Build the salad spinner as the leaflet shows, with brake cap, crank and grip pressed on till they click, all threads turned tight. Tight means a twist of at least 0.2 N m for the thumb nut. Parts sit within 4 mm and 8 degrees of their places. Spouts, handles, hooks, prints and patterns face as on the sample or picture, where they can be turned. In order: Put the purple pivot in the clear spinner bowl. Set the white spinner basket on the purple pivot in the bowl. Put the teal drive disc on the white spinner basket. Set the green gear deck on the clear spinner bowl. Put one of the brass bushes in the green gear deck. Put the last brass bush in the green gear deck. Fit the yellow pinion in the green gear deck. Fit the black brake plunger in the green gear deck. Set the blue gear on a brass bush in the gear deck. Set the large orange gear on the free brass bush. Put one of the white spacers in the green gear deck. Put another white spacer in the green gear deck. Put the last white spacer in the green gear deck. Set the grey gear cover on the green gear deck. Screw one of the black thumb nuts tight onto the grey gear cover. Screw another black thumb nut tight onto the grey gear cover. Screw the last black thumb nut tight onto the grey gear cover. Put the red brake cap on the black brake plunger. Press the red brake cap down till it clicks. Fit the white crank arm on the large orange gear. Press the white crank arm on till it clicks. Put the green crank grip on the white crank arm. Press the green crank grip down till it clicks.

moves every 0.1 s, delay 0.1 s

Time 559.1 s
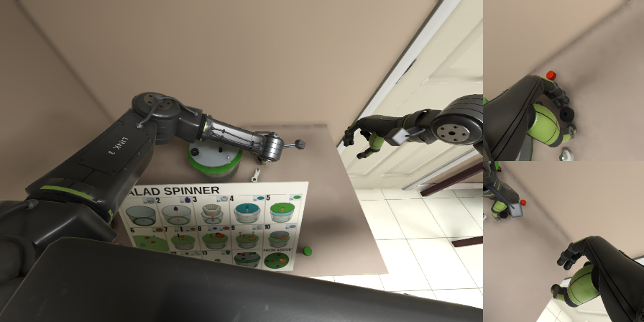C556 R582601327500600500470500595033t515523624i524571625m507570625r490540566l479539560e632549242 L519648351500600500516500401037t515479624i523427625m506427625r490460566l479461560e453567321 E509556

hold
Lt500496500i500504500m500505500
Lt500497500i500504500m500505500
Lt500497500i500504500m500505500
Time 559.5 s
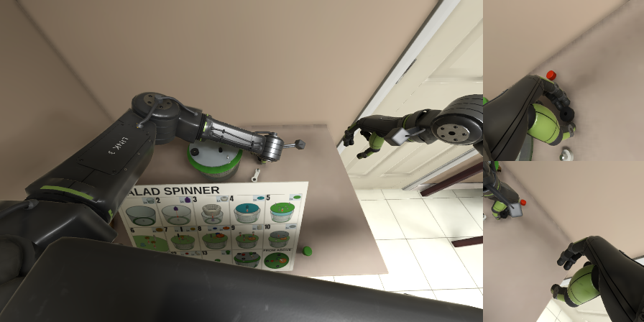C556 R582601327500600500470500595033t515523624i524571625m507570625r490540566l479539560e632549242 L519648351500600500516500401028t515475624i523431625m506432625r490460566l479461560e453567321 E509556

Lt500497500i500504500m500505500
Lt500497500i500504500m500505500
Lt500501500i500504500m500501500
Li500504500
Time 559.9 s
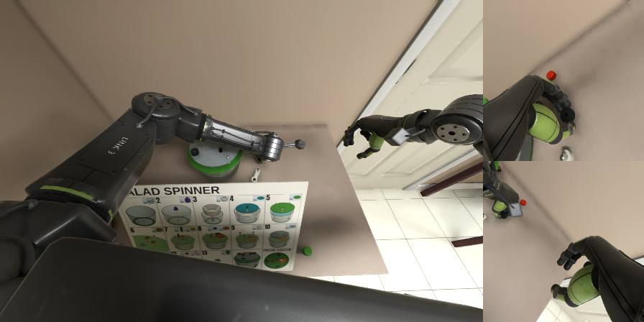C556 R582601327500600500470500595033t515523624i524571625m507570625r490540566l479539560e632549242 L519647351500600500516500401022t515474624i524436625m507437626r490460566l479461560e453567321 E509556

Lt500499500i501500500m500501499
Lt501491498i500502499m500505498r500500499l500499499
Lt501483496i499505498m499508497r500500497l501500497
Lt501482495i498508498m499509497l501499497
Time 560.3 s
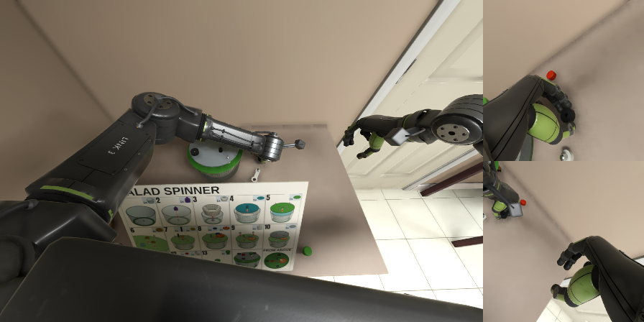C556 R582601327500600500470500595033t515523624i524571625m507570625r490540566l479539560e632549242 L519647351500600500516500401020t515473624i524438625m507438625r490460565l478461559e453567321 E509556

Lr500500497
Lt501483495i499508497m500509496r500500497l501500498
Li499509497r500500497l500500498
Lm500510496r500500497l500500498
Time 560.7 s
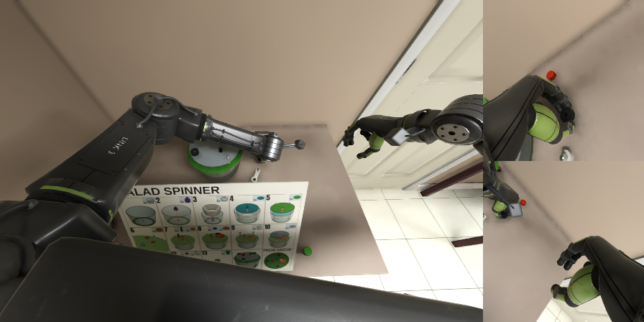C556 R582601327500600500470500595033t515523624i524571625m507570625r490540566l479539560e632549242 L519648351500600500516500401018t515472624i524439625m506439625r490460561l479461556e453567321 E509556

Lt501482495r500500497l500500498
Ll500499498
Lt501481494r500499498l500499498
L499498499
L499495499
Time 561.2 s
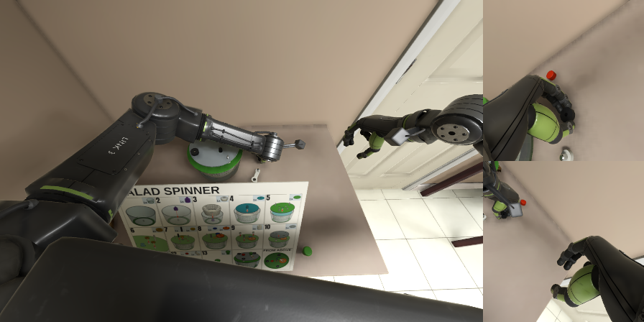C556 R582601327500600500470500595033t515523624i524571625m507570625r490540566l479539560e632549242 L519648351500600500516500401018t515472624i524439625m506439625r490460558l479460552e453567321 E509556

L499489499r499499499l500499499e501491502
L499478499
L499466499
L499456500t501482495r500498499
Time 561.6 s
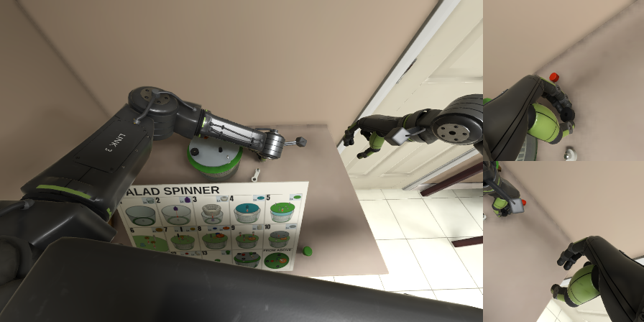C556 R582601327500600500470501595033t515523624i524571625m507570625r490540566l479539560e632549242 L519643351500600500516500401018t515472624i524439625m506439625r490459557l478459551e452563321 E509556

L499451499e492472503
Re499499501 L498449498500501500500e493469502
Re499499501 L497449497500502500500e491470501
L490454493500505500500e483474500
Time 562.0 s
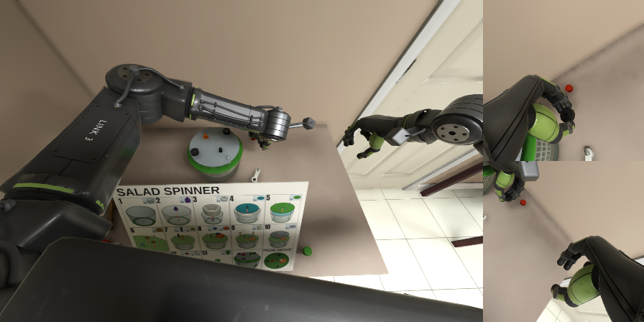C556 R582601327500600500470500595033t515523624i524571625m507570625r490540566l479539560e632549242 L519623351500600500516500401018t515472624i524439625m506439625r490457556l478458551e449552323 E509556

Re500502501 L481461488500508500500e473475498
L471472482500512500500
L463484476500515500500
L460491473500517500500
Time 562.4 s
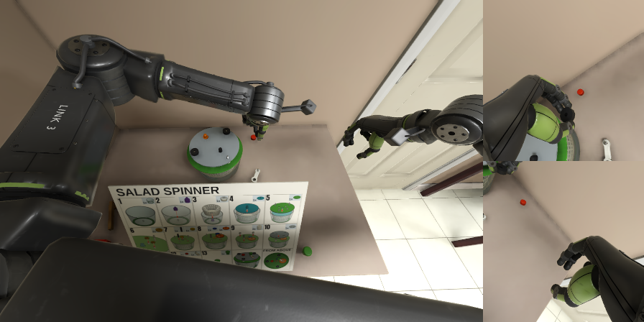C556 R582601327500600499470501595033t515523624i524571625m507570625r490540566l479539560e632549242 L512607346500600500504500400018t515472624i524439625m506439625r490457556l478458551e437541322 E509556

L459499473500517501500
L462506475499515501500
L467511478499513500500e460504483
L477512485500509500500
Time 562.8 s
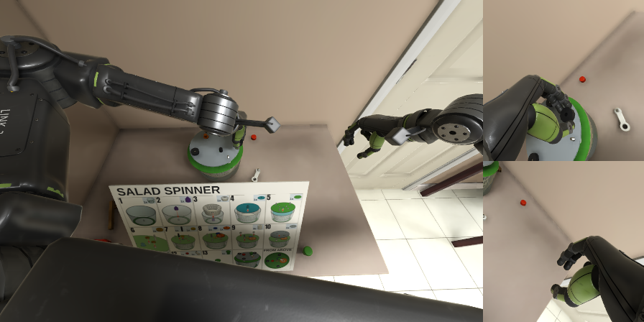C556 R583601327500600500470500595033t515523624i524571625m507570625r490540566l479539560e633549242 L495606335500600500480500402018t515472624i524439625m506439625r490457556l478458551e415541316 E509556

L487510491500505500500
L495507496
hold
hold
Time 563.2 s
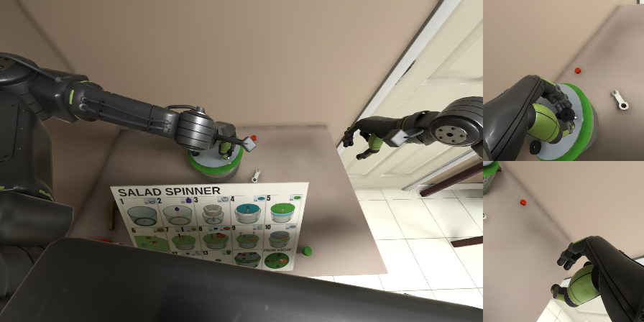C556 R583602327500600499470501595033t515523624i524571625m507570625r490540566l479539560e633549242 L489611331500600500471500404018t515472624i524439625m506439625r490457556l478458551e407544312 E509556

hold
L499501499
L498504500
L498505500
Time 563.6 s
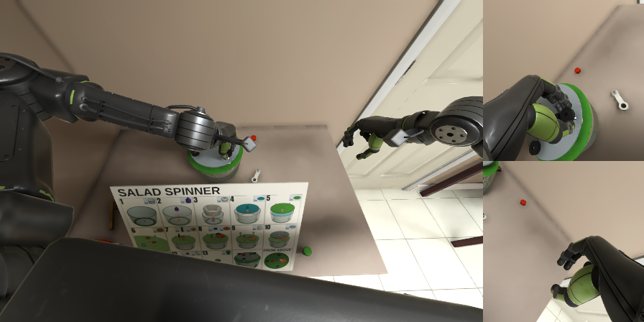C556 R583602327500600500470500595033t515523624i524571625m507570625r490540566l479539560e633549242 L489611331500600500471500404018t515472624i524439625m506439625r490457556l478458551e407544312 E509556

L499505500
L499505499
L499505499
L499505499
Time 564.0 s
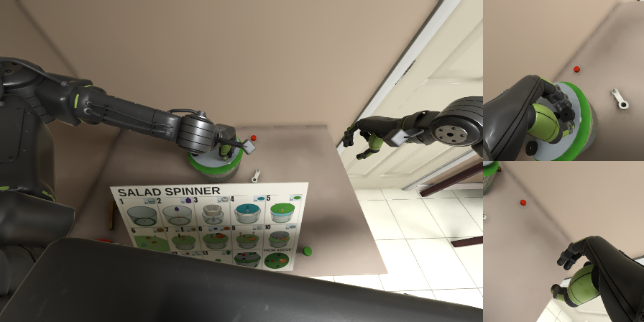C556 R583602327500600500470500595033t515523624i524571625m507570625r490540566l479539560e633549242 L489614331500600500471500404018t515472624i524439625m506439625r490457556l478458551e407545312 E509556

L499505499
hold
Lt503481494
hold
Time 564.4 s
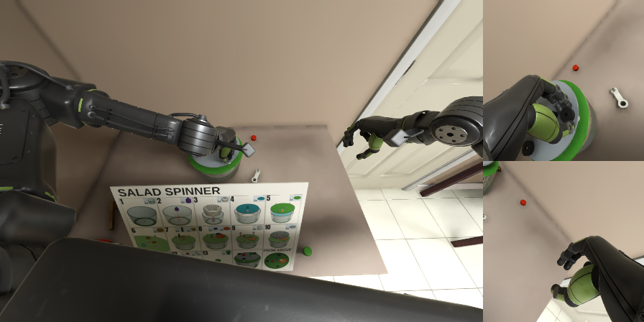C556 R583602327500600500470500595033t515523624i524571625m507570625r490540566l479539560e633549242 L489616331500600500471500404018t515472624i524439625m506439625r490457556l478458551e407547313 E509556

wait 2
Re500503501 Le501499500
R499498499
Re500507501 L499498499e500502499
Re500510501 Le498505498
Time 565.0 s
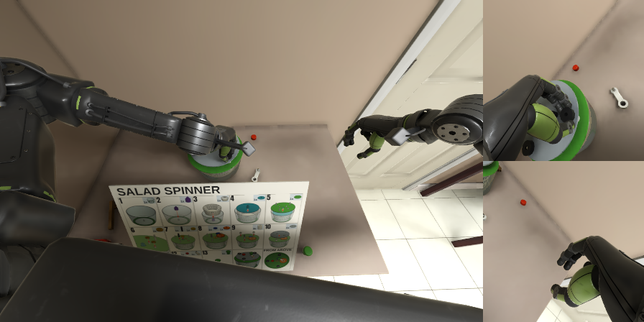C556 R583600327500600500470500595033t515523624i524571625m507570625r490540566l479539560e633549242 L489615331500600500471500404018t515472624i524439625m506439625r490457556l478458551e407545313 E509556

Re500513501 Le498507498
Re500513501 Le499506498
Re500511501 Le499506498
R499499500e500510501 L499499499e499505498
